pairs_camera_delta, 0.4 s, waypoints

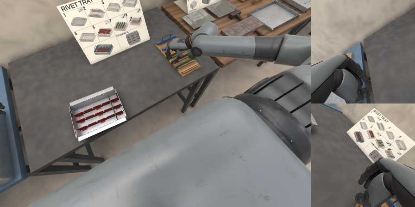R 90 -240 720, -8 39 92, -82 -55 16, 20, tips 16 28 123, 25 64 125, 6 65 125, -13 40 66. L -632 27 548, 0 42 91, 73 62 -29, 12, tips 16 -32 123, 25 -61 125, 6 -61 125, -13 -40 67. Base. Camera 1458, 0 -42 -91

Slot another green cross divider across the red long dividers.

R: position x=+90 y=-40 z=+26 rotation rx=+0.3 ry=+7.8 rz=+15.0 grip=+1 thumb thumb_x=+0 thumb_y=+1 thumb_z=+1 index index_x=+0 index_y=+0 index_z=+1 middle middle_x=+0 middle_y=+0 middle_z=+0 ring ring_x=+0 ring_y=+1 ring_z=-1 | L: position x=+0 y=+0 z=-1 grip=+1 thumb thumb_x=+0 thumb_y=+0 thumb_z=+0 index index_x=+0 index_y=+0 index_z=+0 middle middle_x=+0 middle_y=+0 middle_z=+0 ring ring_x=+0 ring_y=+0 ring_z=-1 | base forward=+0 left=+0 turn_left=+0.0
